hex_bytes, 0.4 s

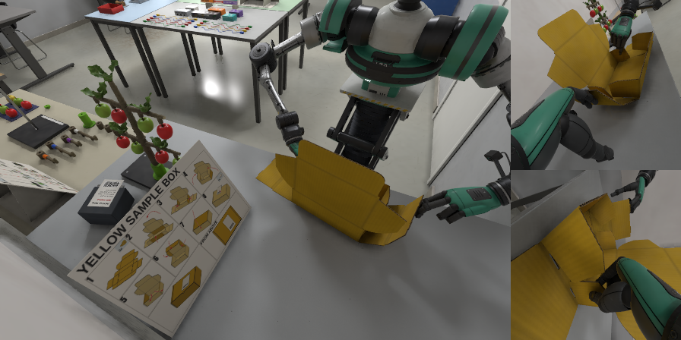R 114 662 510, -29 77 -57, 82 -11 -56, 0, tips 14 44 123, 16 55 125, 7 45 63, -10 43 56, -22 42 51. L 462 619 352, -31 95 -1, 95 31 3, 83, tips 15 2 125, 24 -96 126, 6 -96 125, -10 -40 66, -21 -40 59. Base. Camera 1497, -5 75 66, 100 6 0

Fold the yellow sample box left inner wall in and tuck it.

800800800800800800FFF800800800800800800800800800800800800800800800A2769D88FAFB74A67C222800800800800800800800800800800800800800800800800800800
